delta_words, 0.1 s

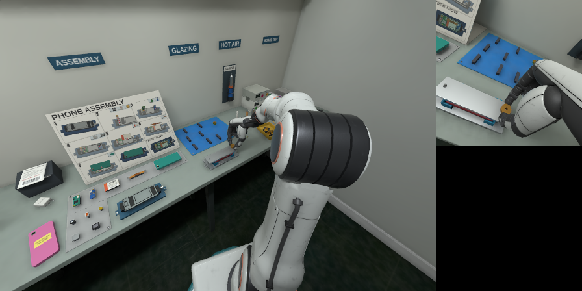R 79 524 618, -18 98 -12, -53 0 85, 8, tips 20 46 176, 22 87 178, 9 64 89, -14 61 80, -32 60 72. Camera 580, 0 65 76, 100 0 0

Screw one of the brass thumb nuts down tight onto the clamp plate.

R right 2 up 3 near 2 close 8t500502499i500497499m500500500r500499500l501500500
